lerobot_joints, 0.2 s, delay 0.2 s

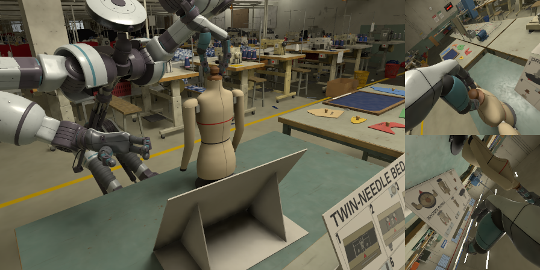R joints 69 104 -67 142 -55 -43 44, 601 -422 264, 91 -42 3, 42 91 0, 71, tips 22 12 153, 30 103 154, 6 103 154. L joints 160 14 -100 100 98 -110 131, 659 -57 454, 0 0 -100, -59 -80 0, 28, tips 21 -32 153, 30 -81 155, 6 -79 154. Torso joints 334. Base. Camera 1141 -865 593, -52 77 -38, 84 54 -3
{"right_j1.pos": 68.9, "right_j2.pos": 103.6, "right_j3.pos": -66.9, "right_j4.pos": 141.8, "right_j5.pos": -55.3, "right_j6.pos": -42.9, "right_j7.pos": 43.8, "right_grip.pos": 59, "right_thumb_x.pos": 21.7, "right_thumb_y.pos": 12.2, "right_thumb_z.pos": 153.1, "right_index_x.pos": 29.6, "right_index_y.pos": 103.3, "right_index_z.pos": 154.2, "right_middle_x.pos": 6.0, "right_middle_y.pos": 103.3, "right_middle_z.pos": 154.3, "left_j1.pos": 160.3, "left_j2.pos": 14.2, "left_j3.pos": -99.9, "left_j4.pos": 99.7, "left_j5.pos": 97.7, "left_j6.pos": -110.0, "left_j7.pos": 130.6, "left_grip.pos": 24, "left_thumb_x.pos": 21.2, "left_thumb_y.pos": -31.5, "left_thumb_z.pos": 153.3, "left_index_x.pos": 30.1, "left_index_y.pos": -80.9, "left_index_z.pos": 155.3, "left_middle_x.pos": 5.7, "left_middle_y.pos": -79.3, "left_middle_z.pos": 154.4, "t1.pos": 334.3, "forward.pos": 0.0, "left.pos": 0.0, "turn_left.pos": 0.0}

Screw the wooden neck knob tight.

{"right_j1.pos": 68.9, "right_j2.pos": 103.5, "right_j3.pos": -66.9, "right_j4.pos": 141.8, "right_j5.pos": -55.1, "right_j6.pos": -43.0, "right_j7.pos": 43.6, "right_grip.pos": 59, "right_thumb_x.pos": 21.9, "right_thumb_y.pos": 12.1, "right_thumb_z.pos": 153.1, "right_index_x.pos": 29.5, "right_index_y.pos": 103.5, "right_index_z.pos": 154.2, "right_middle_x.pos": 6.0, "right_middle_y.pos": 103.5, "right_middle_z.pos": 154.3, "left_j1.pos": 159.3, "left_j2.pos": 19.9, "left_j3.pos": -97.3, "left_j4.pos": 106.8, "left_j5.pos": 89.3, "left_j6.pos": -100.6, "left_j7.pos": 112.0, "left_grip.pos": 7, "left_thumb_x.pos": 25.5, "left_thumb_y.pos": -67.9, "left_thumb_z.pos": 140.9, "left_index_x.pos": 29.1, "left_index_y.pos": -57.5, "left_index_z.pos": 146.7, "left_middle_x.pos": 6.4, "left_middle_y.pos": -69.3, "left_middle_z.pos": 150.1, "t1.pos": 335.1, "forward.pos": -0.1, "left.pos": 0.1, "turn_left.pos": 0.0}
